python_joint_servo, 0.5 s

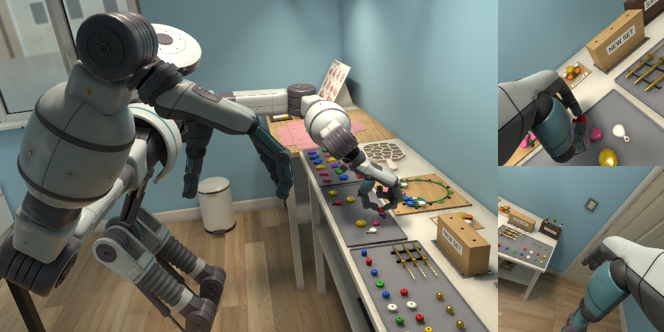R joints 16 82 65 97 87 -105 0, 475 -702 1300, 0 0 -100, 100 0 0, 119, tips 21 -14 152, 30 130 154, 6 130 155. L joints 114 22 -94 99 48 -78 83, 773 -91 902, -1 -1 -100, -100 1 1, 6, tips 24 -38 133, 27 -74 135, 9 -56 79. Torso joints 409. Camera 611 -1231 1546, -19 91 -37, 98 15 -13
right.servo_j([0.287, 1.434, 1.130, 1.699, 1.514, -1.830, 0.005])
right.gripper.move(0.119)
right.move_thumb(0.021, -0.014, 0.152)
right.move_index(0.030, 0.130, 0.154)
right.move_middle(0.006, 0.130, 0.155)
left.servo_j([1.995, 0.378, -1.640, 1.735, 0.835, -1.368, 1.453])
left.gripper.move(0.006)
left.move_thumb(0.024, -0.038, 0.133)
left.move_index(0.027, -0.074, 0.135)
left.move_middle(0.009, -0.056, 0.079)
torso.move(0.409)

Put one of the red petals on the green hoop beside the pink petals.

right.servo_j([0.288, 1.437, 1.131, 1.696, 1.515, -1.830, 0.005])
left.servo_j([1.981, 0.351, -1.604, 1.509, 0.880, -1.756, 1.939])
left.gripper.move(0.000)
left.move_thumb(0.025, -0.046, 0.130)
left.move_index(0.028, -0.068, 0.133)
left.move_middle(0.009, -0.055, 0.079)
torso.move(0.408)
